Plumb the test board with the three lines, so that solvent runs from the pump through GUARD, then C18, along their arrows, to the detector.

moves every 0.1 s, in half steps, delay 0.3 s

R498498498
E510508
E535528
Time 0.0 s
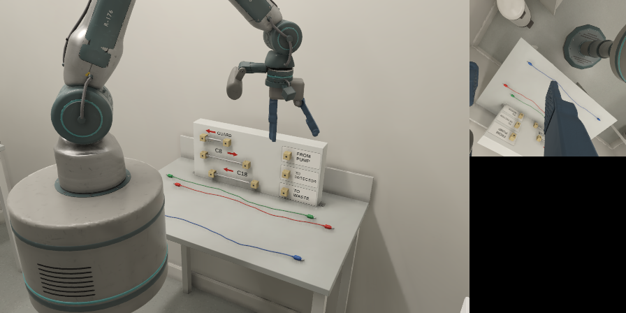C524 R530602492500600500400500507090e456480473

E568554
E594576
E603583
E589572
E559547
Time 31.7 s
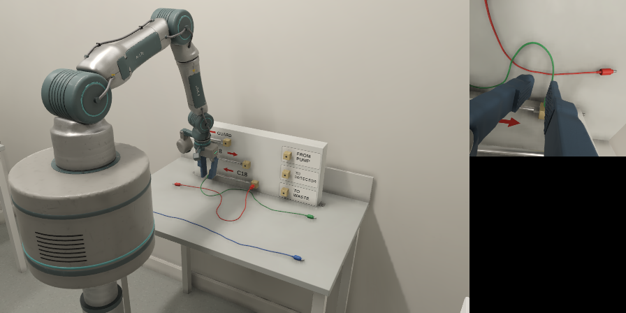C524 R479691615504598518419493558016e457539571

R619482426507552513500
R618488426507552511500
R619494425507554512500
R617498424506554510500
R617502425508554508500
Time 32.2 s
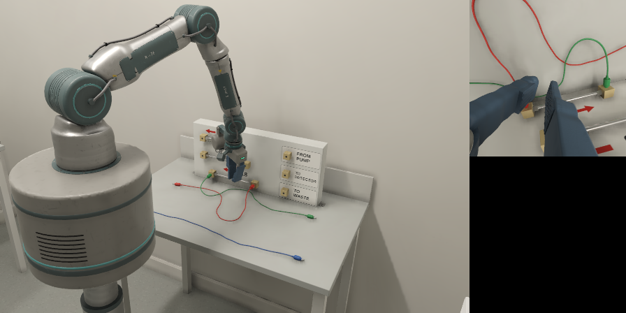C524 R506686599499598522448481583016e473538557

R618504427508552507500
R620510430509552506500
R624516433510554505500
R625520438510556504500
R622522442508554501500
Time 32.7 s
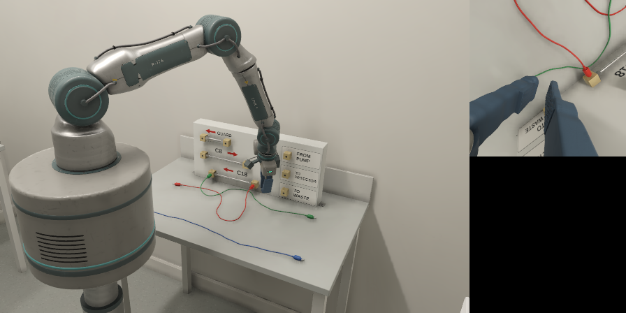C524 R540687579503596529498471596016e492545536

R607528452508546501500
R585532464506536500500
R554530480504522499500
R528522494501512497500
R506512504
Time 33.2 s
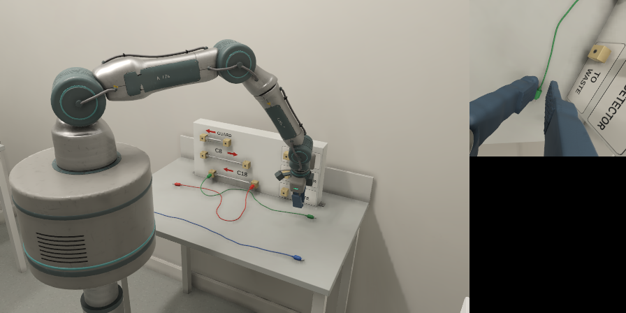C524 R568695565512594533538465586016e501561524

R499502503
hold
hold
R497498499
R500512504
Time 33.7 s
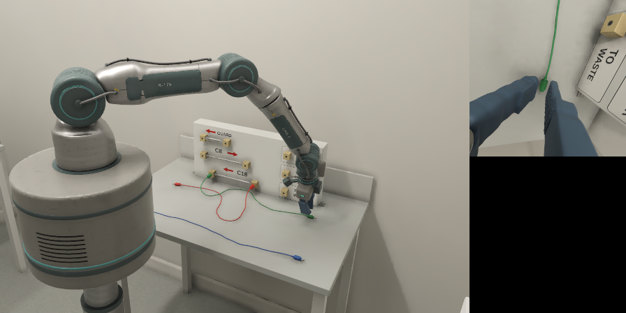C524 R572698565515593532542464583016e501566523

R504526512
R505536515
R507534514502502499500
R504528509
R501518506
R500512504
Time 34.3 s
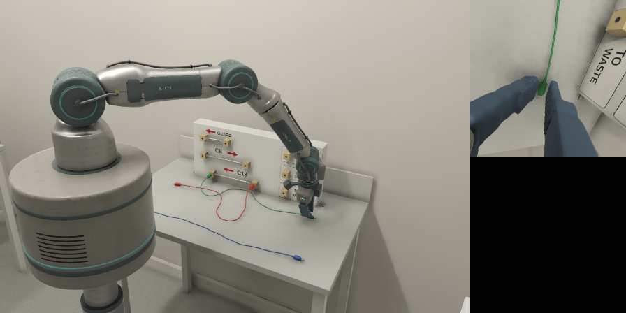C524 R573704568515593532542465584016e501575525

R499508503
R497508499
R497510499
R497510499500500500493
R498510501
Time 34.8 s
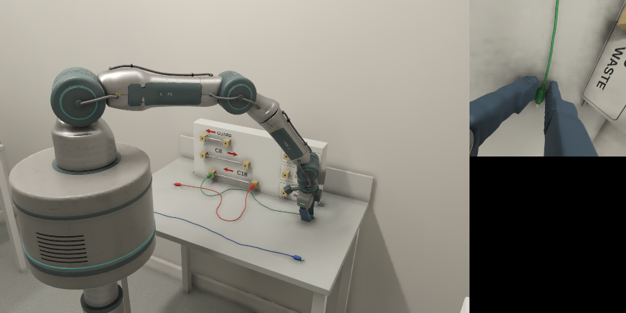C524 R574708569516593532543464583016e501580525

R498510501
hold
hold
hold
R497494499500498500497
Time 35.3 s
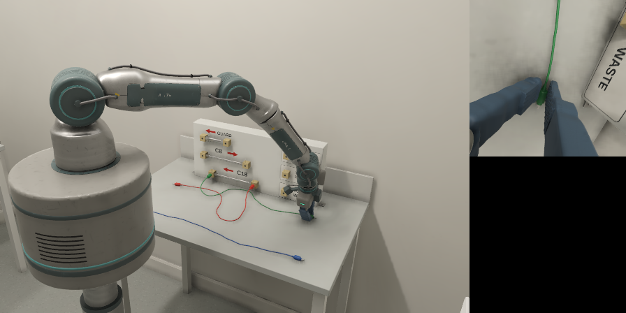C524 R574708569516593532543464583011e501580525

R497480499500498500495
R491464500502492499500
R482452500502482499500
R472450502500466500500
R463456505500452500500
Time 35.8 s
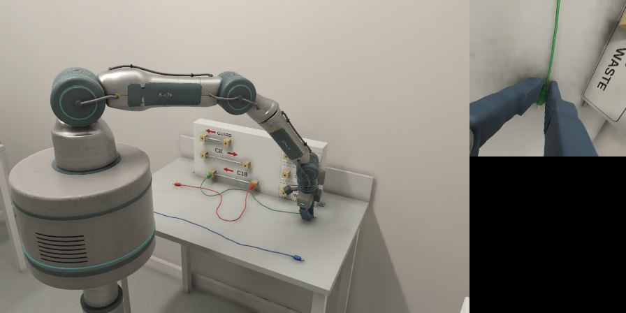C524 R574707569516593532542464583010e501577525

R454464508500440500500
R451466509500436500500
R449464510500434500500
R448462510500434500500
R445462510500434502500
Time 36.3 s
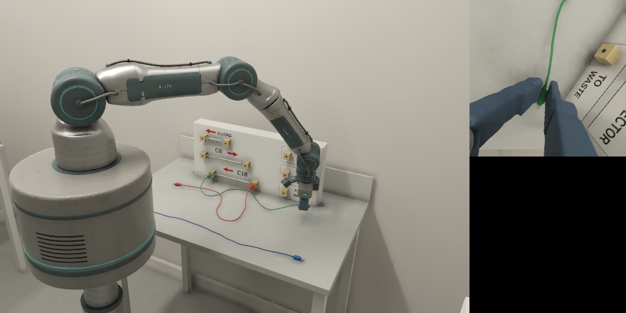C524 R566697571504593536508464593010e501567525

R447462512500434502500
R448462512500434500500
R449462514500434500500
R451462515500434500500
R455464518498438499500
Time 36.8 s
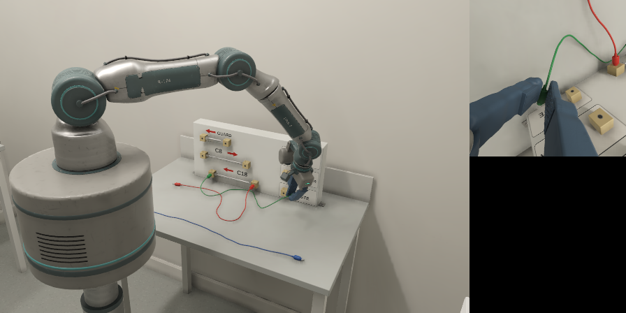C524 R554688574484593532456464582010e499562528

R466472523499448499500
R480480529500462500500
R496492527500478500500
R502500520500490500500
R501500511
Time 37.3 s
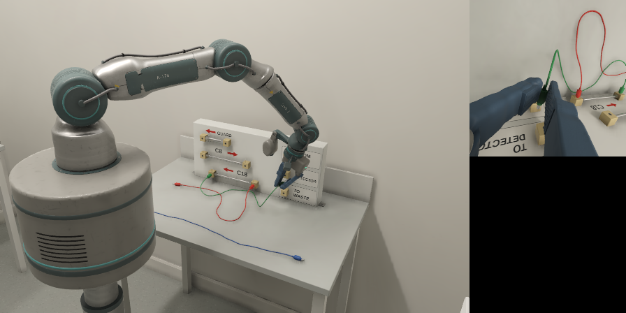C524 R544681579472594519420466550010e496560535

hold
R497496499
hold
hold
R503498510
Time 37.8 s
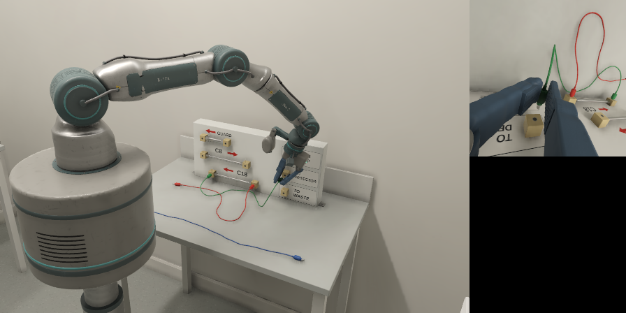C524 R544681583470594517417466544010e495563537

R509498520
R511498524
R510496522502500499500
R508496519
R507496517
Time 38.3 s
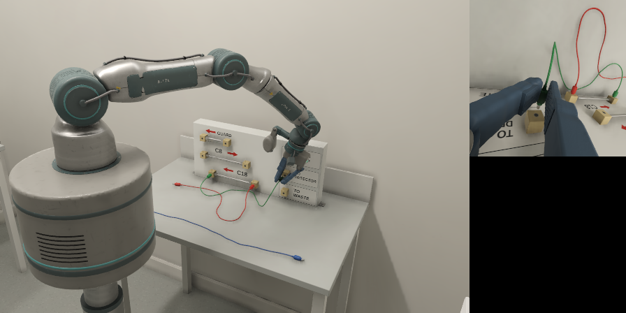C524 R546681586470594517417466545010e495566538

R504496512
R504496507
hold
hold
R501496502502500499511
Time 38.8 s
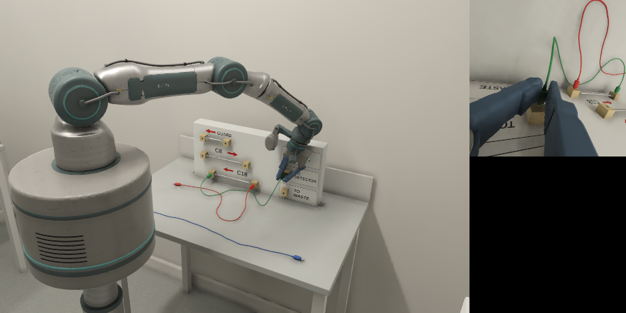C524 R548681589470594517417465544010e495572539

R497498499504500498500
R495502503511504494500
R491504500518508491500
R492502502523510488500
R494504501523510487500
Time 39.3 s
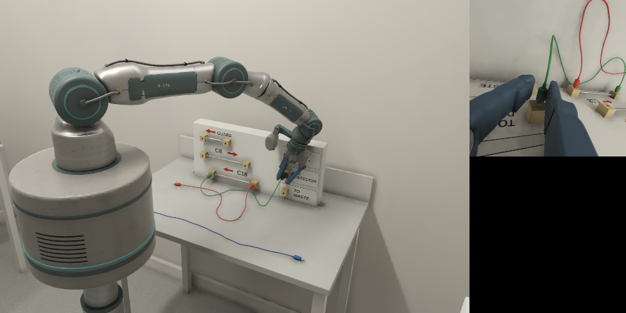C524 R548682590471594520417465544021e495570539

R498504501515506491500
R501502497
hold
hold
R498496497500500500479
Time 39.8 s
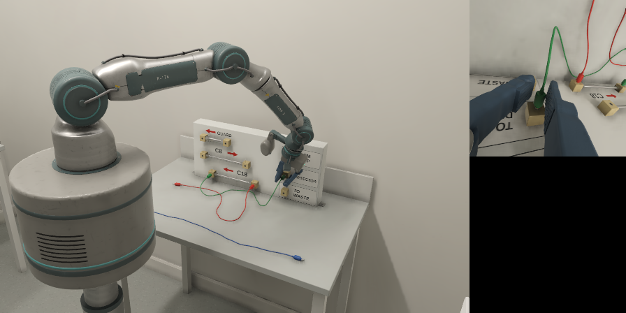C524 R547683591480592535417465544021e495561536

hold
hold
R497496499
hold
hold
hold
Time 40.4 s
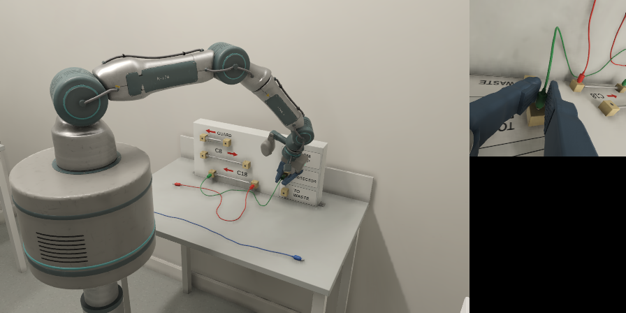C524 R547684590480592534417465544011e496561536

R500496504498500501500
R503494508495498503500
R505494511
R507496515
R506496513
hold
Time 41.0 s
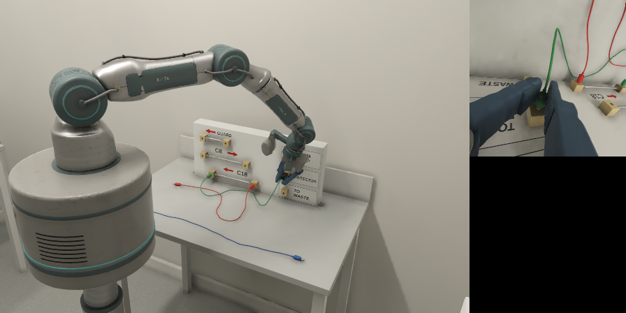C524 R548683591478592532418465545011e495564537

R499496503
R495496496501500497500
R494496494
hold
hold
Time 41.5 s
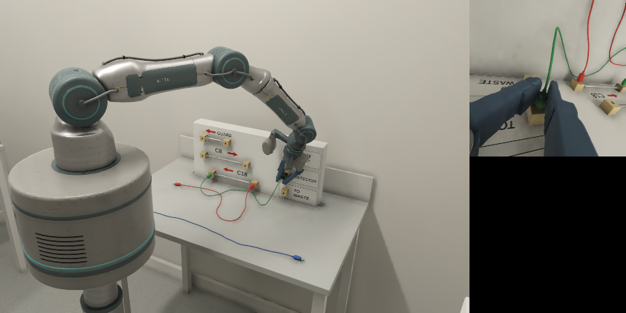C524 R548683591479592532418465545011e495564537

R494496494500500500513
hold
hold
hold
hold
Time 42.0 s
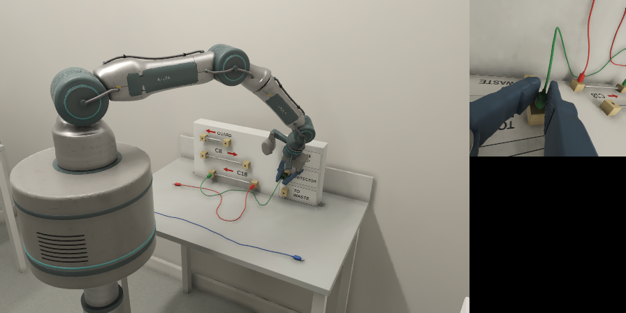C524 R547683591479592532417466545024e495562537

R496494493
R493490485
R488478470
R486464455
R487456435500508500500
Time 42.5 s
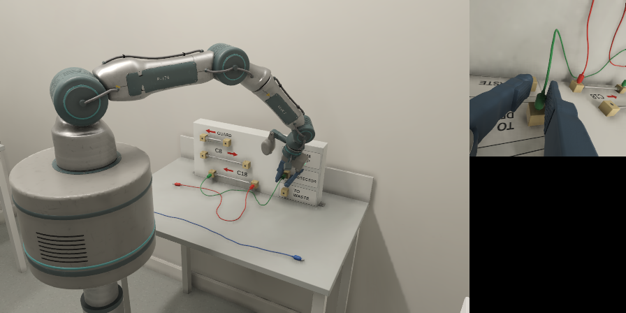C524 R547683590479592532417466545024e495561536

R493458422499518503492
R499476407498534504500
R504498399496546505500
R505514393495554507500
R507522390494558508500
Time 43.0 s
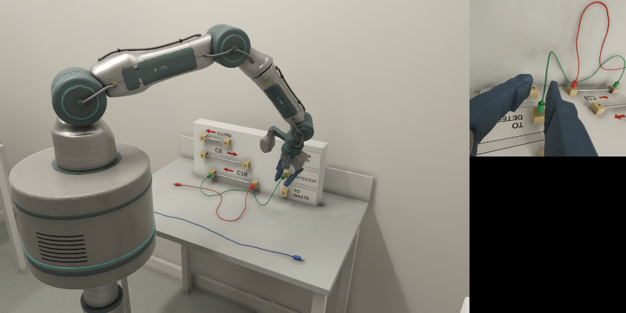C524 R545675576481592534422465551024e496548530

R509524390495560506500
R508528389495560507500
R507528388496560507500
R506528388497560507500
R507528390498560506500
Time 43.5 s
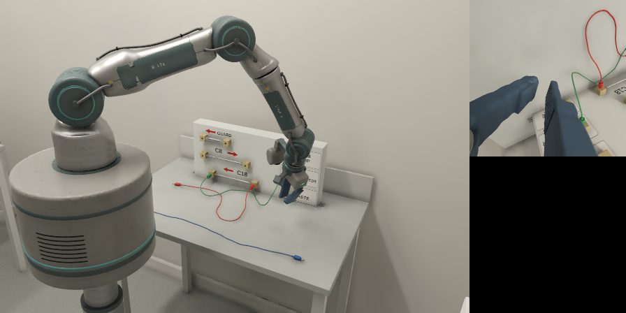C524 R548681546495593537462464585016e499541511

R505530389499560506500
R506530388499560508500
R506532392500558508500
R507534410501552506500
R504538433501540504500
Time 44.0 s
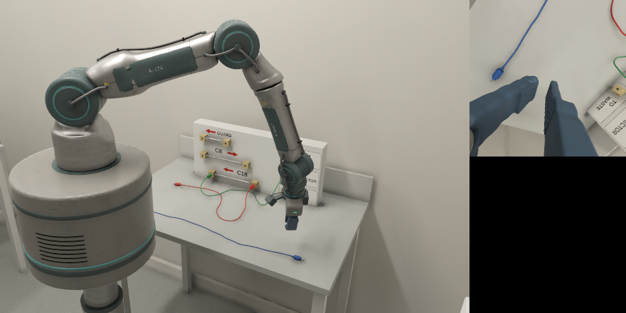C524 R550689519508593535512464592016e502543494

R504532463501524502500
R503524486500512500500
R502512499
hold
hold
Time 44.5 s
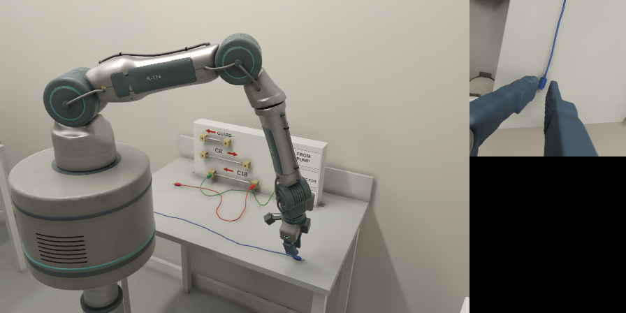C524 R552697504514593533541464584016e504549485

hold
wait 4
R499514507500502500500
R501528515
R501540520499504498500
R504536518499504498500
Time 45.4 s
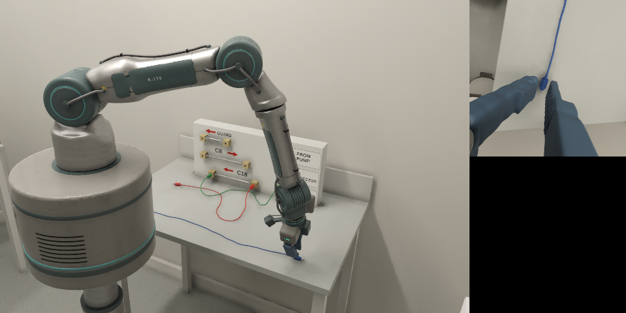C524 R552699504515593533541464584016e504551485

R502530513
R504518507
R500512504
R499510503
R498510501
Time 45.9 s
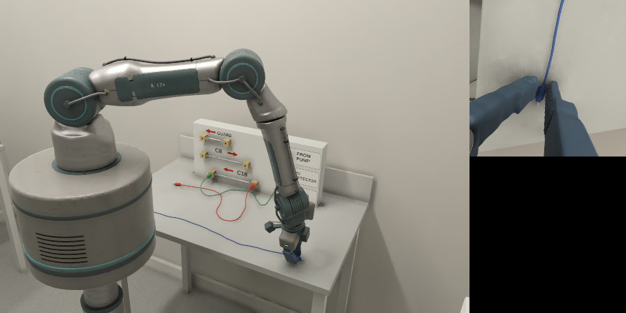C524 R553708508516593532543464583016e506559489

R498512501502500499493
R499512503
hold
hold
R499510503503500501497
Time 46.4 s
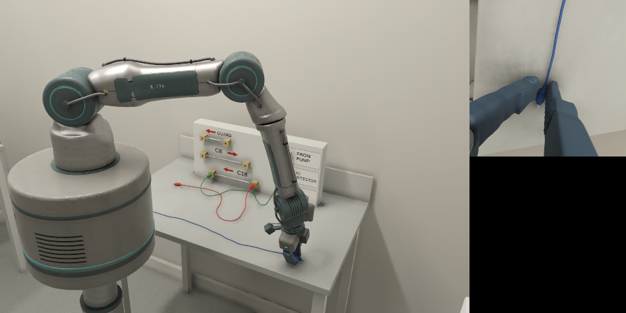C524 R553709508516594531543465583012e506560489

hold
hold
R496496502
R495480503498498501495
R494458514498490501500
R491442530500480500500
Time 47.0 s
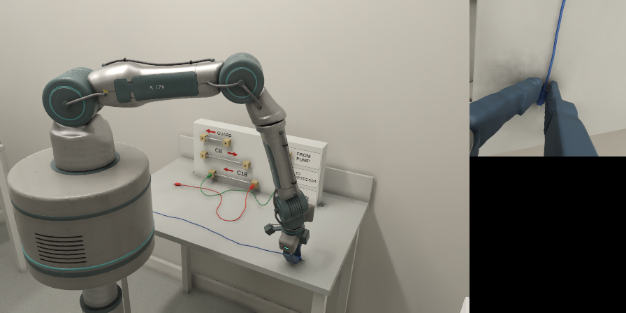C524 R553709508516593532543464582011e506560488

R484436557500464500500
R481436581498450501500
R480434597498440501500
R480436600499436502500
R481436602498434502500
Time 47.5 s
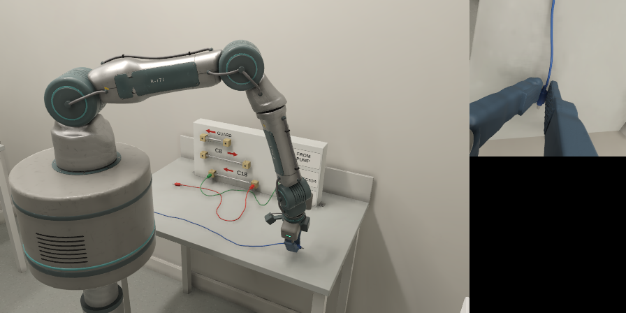C524 R552698517511593534528464589010e504550495

R481436601498434500500
R480436601498434500500
R480436598500434500500
R481434599500434500500
R481436599500436500500
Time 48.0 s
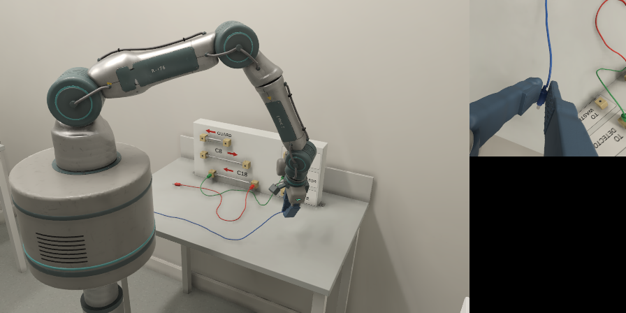C524 R547682542491594532476467591010e499542512

R482436599498436499500
R485440597498438499500
R491450589500446500500
R498464579500460500500
R505482557500476500500
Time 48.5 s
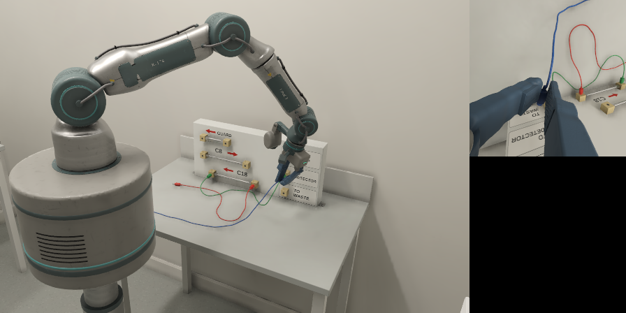C524 R543667568477595520430469565010e493540529

R507494535
R503500514502498499500
hold
hold
hold
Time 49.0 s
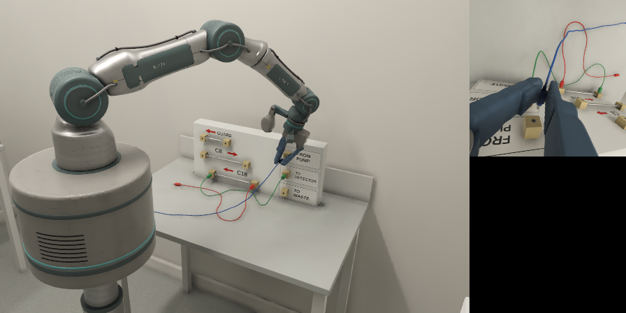C524 R544661584472595513416470545010e492547537

hold
hold
hold
R498498496
hold
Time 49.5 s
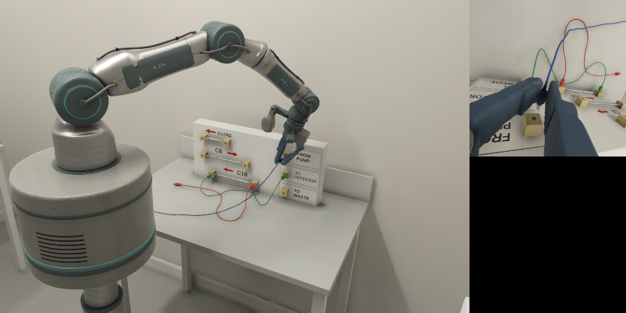C524 R545662584473595513416470545010e492547537

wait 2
R503494505
R508494514
R510496519
R508498519
R508496519
R507496517
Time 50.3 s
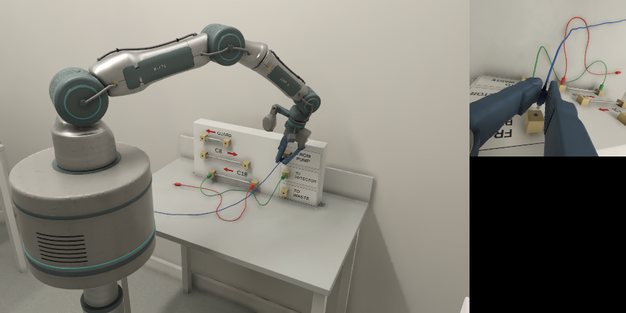C524 R546661586473595513416470545010e492550538

R504496512
R503496505502500499500
hold
hold
R500496500502500499511
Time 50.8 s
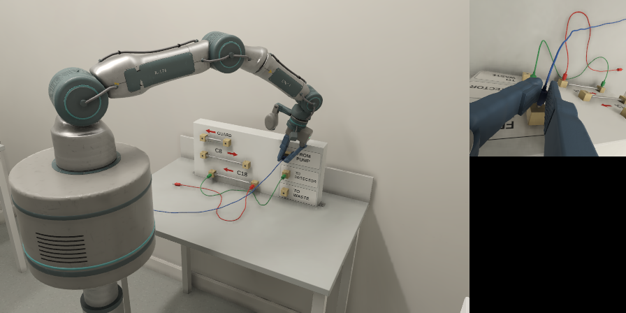C524 R548661589472595513416469545010e492555540

R496496497
R495500498504500498500
R490502498504502498500
R491504500505502497500
R494506501504502495500
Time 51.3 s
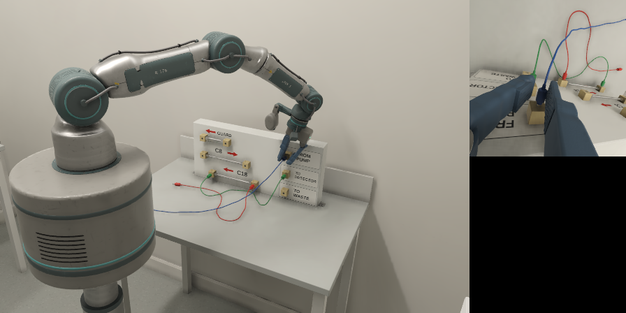C524 R548661589472595513416469545021e492554540

R497504499
R499500498
hold
R498496496500500500479
R498496496
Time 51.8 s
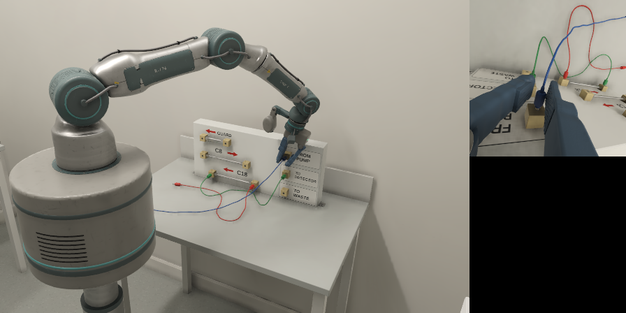C524 R547663590475595517416470545021e492552539

hold
hold
hold
hold
R498496501
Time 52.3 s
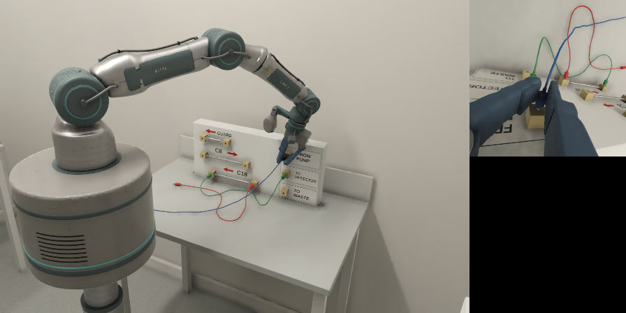C524 R547663590475595517416470545012e492552539

R500496504
R502496508
R504496511
R505496513
R505498513
R501496506
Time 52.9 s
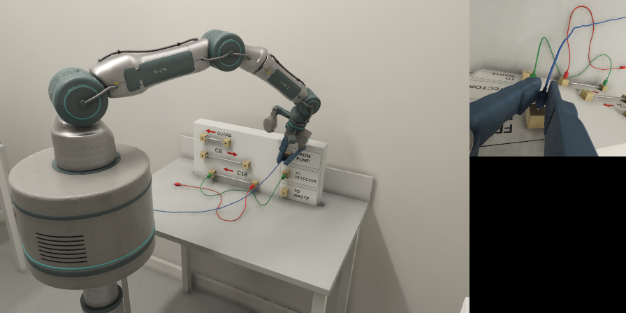C524 R547663590474595516416469545012e492554539

R496496497
R494496494
R493496492
hold
hold
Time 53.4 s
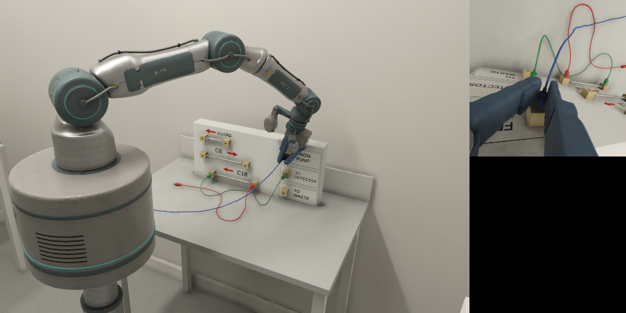C524 R548663591475595517416470545012e492553539

R495496496
hold
hold
hold
R495496496500500500512
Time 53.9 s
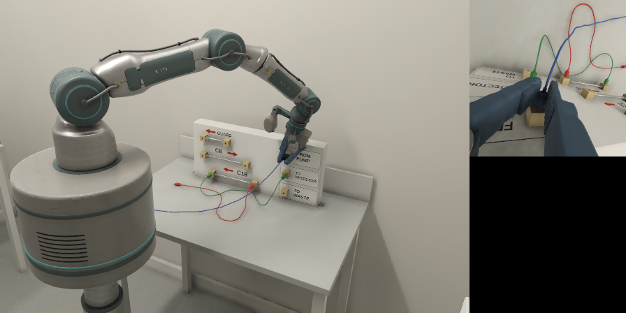C524 R548663591475595517416470545012e492553539

hold
hold
hold
R498496496
R496494493
R492492486
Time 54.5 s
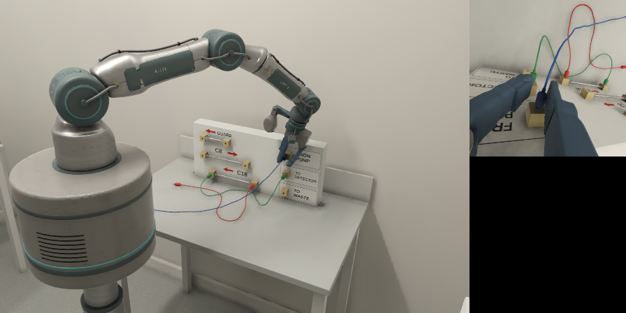C524 R547663590475595517416470545024e492553539

R487478473
R482464459
R472456456500494500500
R453458460501486502493
R423480475499474503500
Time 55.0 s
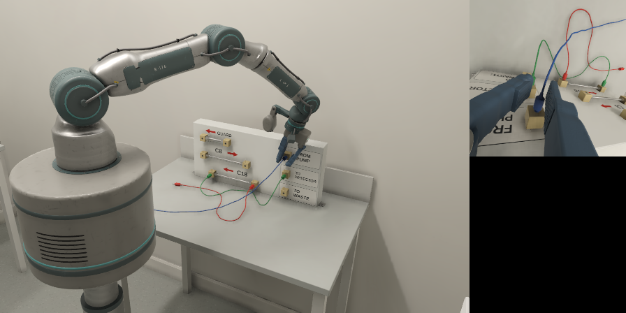C524 R546660586475595517416470545024e491546537

R396504484499464503500
R375526493499458503500
R369532496499454503500
R367534497499454502500
R367534497498454502500
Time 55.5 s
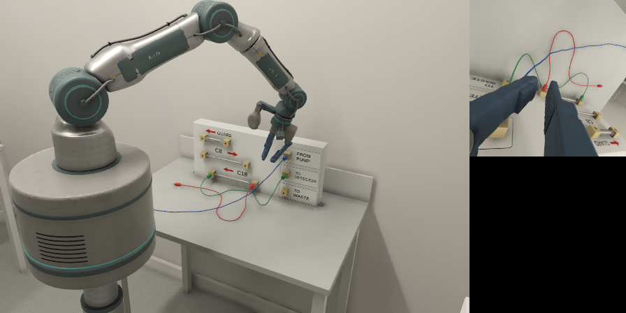C524 R529657580471595512409469528017e486533536

R367536498498454502500
R366536497498454504500
R366538498498454504500
R369538498499454504500
R369538498500454502500
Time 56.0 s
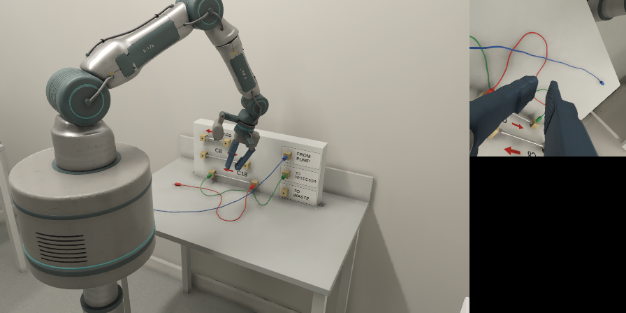C524 R493668580468595496406467487017e474526549

R369538497499456502500
R370538497497454501500
R371538499497454501500
R372538500499454502500
R371540498499454502500
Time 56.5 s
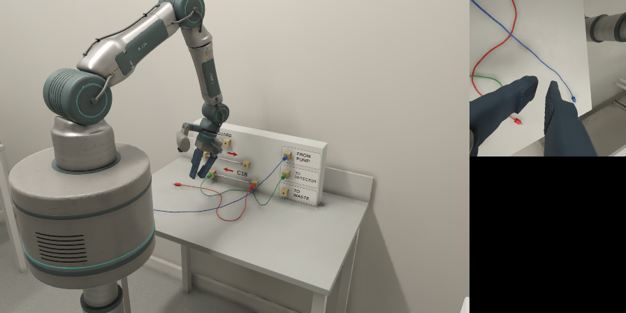C524 R460678580471594482419466452017e459528564

R372540499499456502500
R374540501499456501500
R389542500498460501500
R410546501500468500500
R442540501501480502500
